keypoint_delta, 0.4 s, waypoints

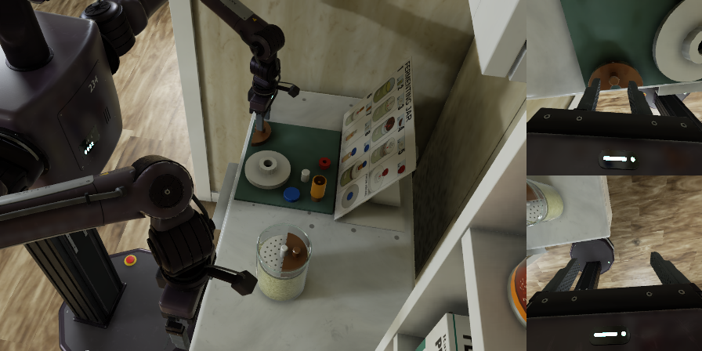R -92 728 307, 0 100 0, -24 0 -97, 110. L 23 1023 1023, 0 100 0, -37 0 -93, 42. Base. Camera 1095, 2 78 62, 100 -2 0

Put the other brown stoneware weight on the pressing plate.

R501500500 L499531500517500537487500463 B500500500
